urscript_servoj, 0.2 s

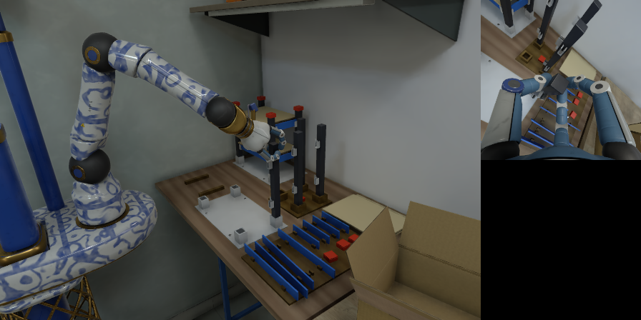R joints 47 16 3 109 66 41 -14, 544 -266 267, 76 11 -64, 18 -98 5, 17, tips 0 -25 146, 11 8 143, -8 7 142. Torso joints 576. Base. Camera -27 -1020 649, 47 79 -40, 84 -53 -7
servoj([0.8249, 0.2806, 0.0461, 1.8951, 1.1465, 0.7218, -0.2382])
rq_move(225)
set_thumb([0.000, -0.025, 0.146])
set_index([0.011, 0.008, 0.143])
set_middle([-0.008, 0.007, 0.142])
set_torso([0.576])
set_base([0.000, 0.000, 0.0000])

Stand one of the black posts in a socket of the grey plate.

servoj([0.8255, 0.2822, 0.0466, 1.8949, 1.1483, 0.7239, -0.2377])
rq_move(249)
set_thumb([0.000, -0.026, 0.146])
set_index([0.010, 0.008, 0.143])
set_middle([-0.007, 0.007, 0.142])
set_base([0.000, 0.000, -0.0001])
